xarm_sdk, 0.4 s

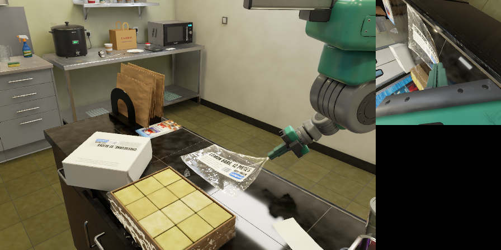R 21 -359 89, 73 -8 -68, -68 7 -73, 1. Base. Camera 323 549 641, 2 -90 -43, -100 -3 1
arm.set_servo_cartesian([20.6, -359.5, 88.7, -132.9, 0.2, -96.1])
arm.set_gripper_position(4)
base.move(0.0, 0.0, 0.0)

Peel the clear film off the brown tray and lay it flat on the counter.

arm.set_servo_cartesian([-21.2, -352.4, 46.8, -123.2, 0.0, -94.8])
arm.set_gripper_position(1)
base.move(-0.1, -0.1, 0.0)
